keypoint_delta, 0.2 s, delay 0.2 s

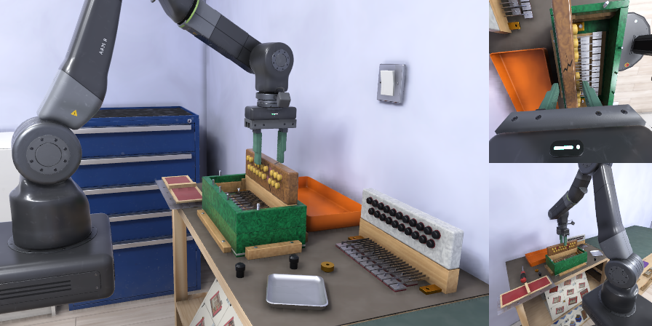R 61 220 980, 0 100 0, -94 0 -33, 46. Base. Camera 387, 0 23 97, 100 -1 0

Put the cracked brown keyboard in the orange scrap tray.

R500500500467501488534501511
